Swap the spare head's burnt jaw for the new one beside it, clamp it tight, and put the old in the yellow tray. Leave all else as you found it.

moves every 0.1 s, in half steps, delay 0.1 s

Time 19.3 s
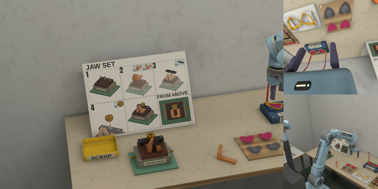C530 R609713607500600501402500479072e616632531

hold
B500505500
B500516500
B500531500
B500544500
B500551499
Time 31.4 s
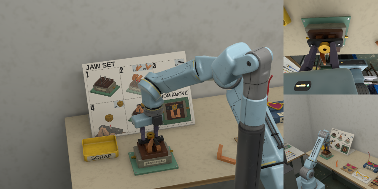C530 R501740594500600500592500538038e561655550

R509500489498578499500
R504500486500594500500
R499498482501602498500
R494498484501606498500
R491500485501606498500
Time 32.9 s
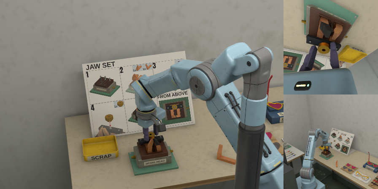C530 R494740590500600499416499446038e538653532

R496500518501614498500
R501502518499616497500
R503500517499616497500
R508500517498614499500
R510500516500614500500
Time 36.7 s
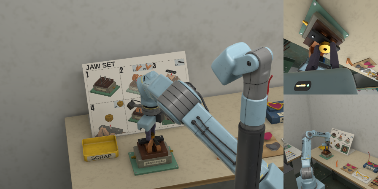C530 R499740596500600500520500598027e522661523

R487500500499386502500
R488500497499386502500
R487500494501386503500
R491500491501384503500
R492500490499384502500
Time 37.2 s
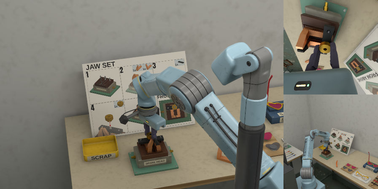C530 R496740595500600500430500571027e528657528

R494500489499384502500e525488512
R497500488499384502500
R500500487501386503500
R504500486501384503500
R506500487499384502500
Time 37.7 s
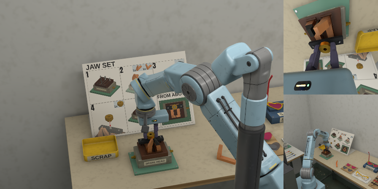C530 R495740592500600500405500469027e536654531

R509500489499386502500
R511500490499386502500
R514500493499386502500
R515500496499388502500
R514500498499388502500
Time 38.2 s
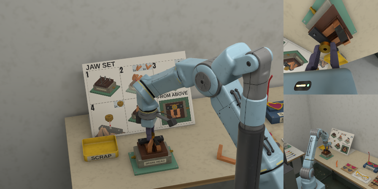C530 R498740589500600501495501400027e547650537

R514500502499390502500
R514500504497390501500
R513500506497394501500
R511502509499396502500
R508502510499394502500
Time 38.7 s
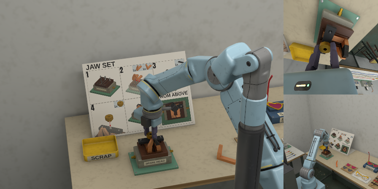C530 R500740590500600500577501436027e554650542

R506500511498394499500
R504500511500398500500e517512521
R501500512499406502500e513512519
R500500509497424501500
R502500505500454500500
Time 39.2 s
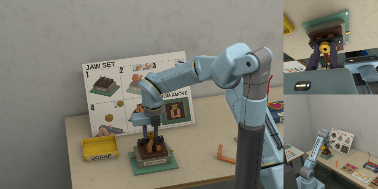C530 R501740593500600500597500525027e560653548

R501500503500484500500
hold
hold
R502500501500502500511
hold
hold
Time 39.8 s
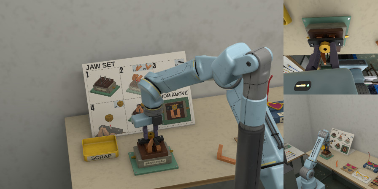C530 R501740594500600500592500538027e561654549

hold
R502502496500514500500
R507502494500544500500
R509500491500572500500
R504498486498592499500
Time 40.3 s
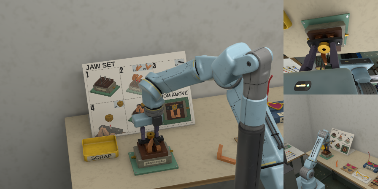C530 R502740593500600500597500523038e561653548

R499500484498602499500
R494500484500604500500
R491500485501604498500
R488500488501608498500
R484500491501610498500
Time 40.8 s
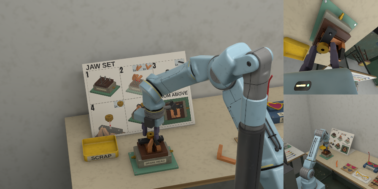C530 R501740589500600500569500428038e554650540

R485498493500610500500
R482500496500608500500
R482500501501610498500
R481500502499612497500
R483500508498616499500
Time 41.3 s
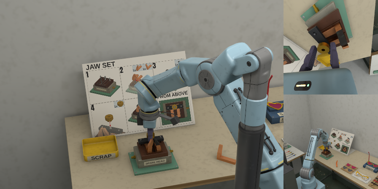C530 R497740588500600500482500402038e547650536

R486502511500616500500
R489500515501614498500
R491500516499616497500e459516483
R493500519500616500500e461518484
R498502519500614500500
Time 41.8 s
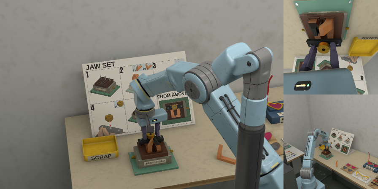C530 R494740591500600500404500472038e537653532

R504500520500616500500
R508500517498614499500
R511500514498616499500
R514500513498616499500
R516502509501614498500
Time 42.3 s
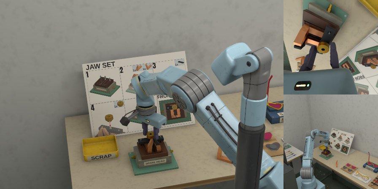C530 R495740596499600500431500573038e529658528

R517500506501614498500
R520500500500616500500
R519500498500614500500
R517500492498616499500e464520473
R514502489498614499500
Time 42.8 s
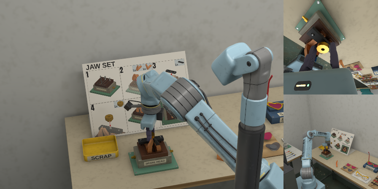C530 R500740597500600500544500590038e519663522

R509500489500600500500
R503500488500582500500
R500500491500550500500
R498500495500520500500
hold
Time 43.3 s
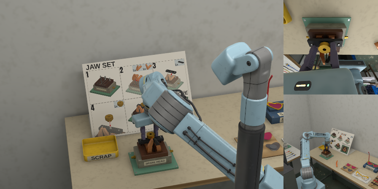C530 R501740594499600500592501539038e513667517

hold
R500502500500498500462
hold
R500500500
hold
hold
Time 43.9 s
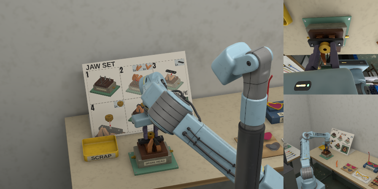C530 R501740594499600500593501538027e513667517

hold
R501500503501488498500
R499500506500460500500
R497500507500428500500
R493500510502404501500
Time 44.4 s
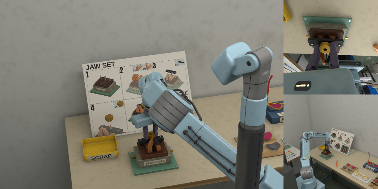C530 R501740594499600500583501556027e516665519

R490500508502390501500
R489500506502386501500
R488500503502386501500
R488500501502386501500
R487500499499386502500
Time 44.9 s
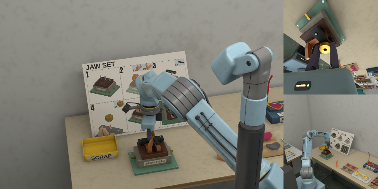C530 R498740596500600500503500600027e523660524

R489500495499384502500
R490500493501384503500
R492500490501386503500
R494500489499384502500e525488512
R497500488499382502500
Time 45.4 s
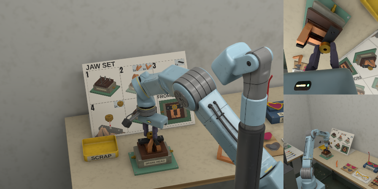C530 R495740594500600500413500549027e531656529

R500500487501386503500
R503500488501384503500
R506500487499384502500
R509500489499386502500
R510500492499384502500
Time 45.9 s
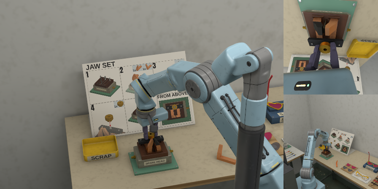C530 R495740590500600500423500436027e541651534

R512500492499384502500
R513500495499386502500
R513500500499388502500
R513500501499390502500
R514500504499392502500
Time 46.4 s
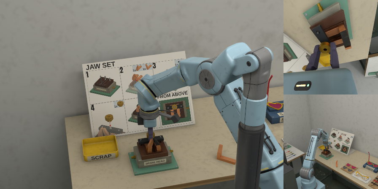C530 R498739589500600501511501401027e549650538

R513500506497392501500
R509500509497394501500
R508500510499394502500
R506500511499394502500
R504500511498396499500e517512521
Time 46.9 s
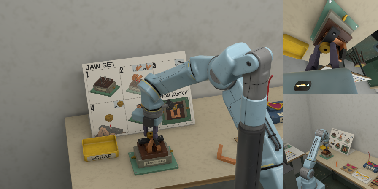C530 R501739591500600501591501459027e557651544

R502500510500404500500e513512519
R500500509499418502500e513512519
R499500506498446499500
R501500503500478500500
hold
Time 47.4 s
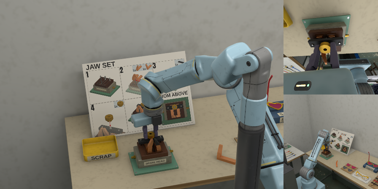C530 R501739594500600500593500537027e561654549

hold
R503500499498502499511
hold
hold
hold
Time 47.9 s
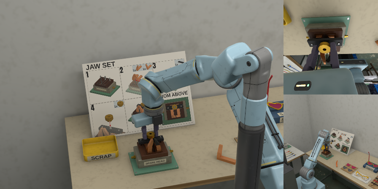C530 R502739594500600500593500538038e561654550

R500500500500510500500
R504500495500538500500
R509500491500568500500
R506500487500588500500
R500500485500600500500
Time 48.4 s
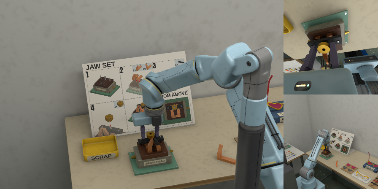C530 R503739593500600500600500502038e560652546

R494500484501604498500
R493498486501606498500
R489500486500606500500
R487500490500608500500
R484500493501610498500
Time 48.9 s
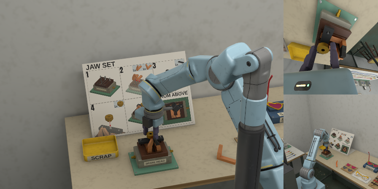C530 R501739589499600500564500423038e555649541

R482500496501610498500
R481500498498610499500
R481500502498614499500
R483500508501614498500
R484500510501614498500
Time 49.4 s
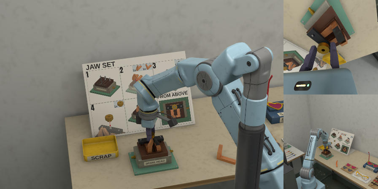C530 R496739588499600499464499407038e545650535

R487500514500616500500
R491502516498614499500
R494500517498614499500e463518485
R498500519501614498500
R502500519501616498500
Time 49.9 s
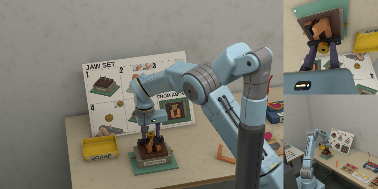C530 R493739593499600500400499500038e533655530

R507500519498616499500
R510500516500614500500
R514500513500614500500
R516502509498614499500
R516502507498616499500
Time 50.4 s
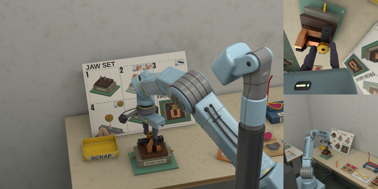C530 R495739596499600500445500583038e528658528

R519500502501616498500
R519500498500614500500
R518500495500614500500e467518472
R516502490498614499500
R508500486500604500500
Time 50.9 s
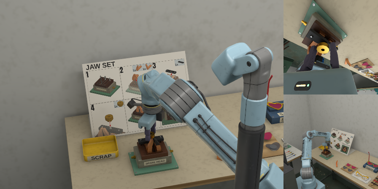C530 R501739597500600500558500581038e518664521

R504500486500588500500
R498500490500558500500
R500500496500524500500
hold
R500500500
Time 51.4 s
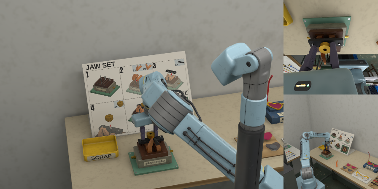C530 R501739594499600500593501537038e514666517

hold
hold
R500500500501500498462
hold
hold
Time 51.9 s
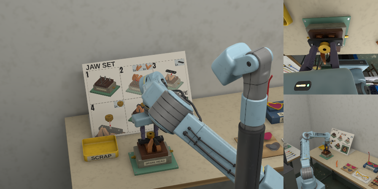C530 R502739594499600500593500537037e513667516

hold
hold
hold
R502500501500492500500
R498500504500466500500
